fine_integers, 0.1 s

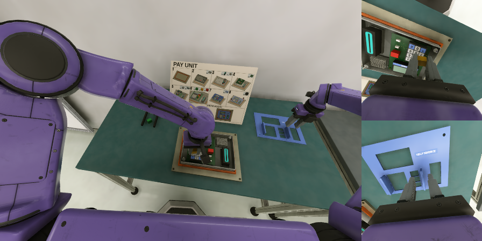R 545 -551 63, 0 0 -100, -15 -99 0, 33. L 359 -42 103, 0 1 -100, -6 100 1, 23. Base. Camera 124 3 633, 59 3 -81, 5 -100 0
54488,-55072,6265,-31294,2381,-37,3298,35880,-4153,10327,-1007,31398,165,2305,0,0,0

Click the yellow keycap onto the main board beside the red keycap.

54484,-55065,6265,-31283,2397,-36,3298,36215,-10848,9812,1186,31384,-106,0,0,-1,4
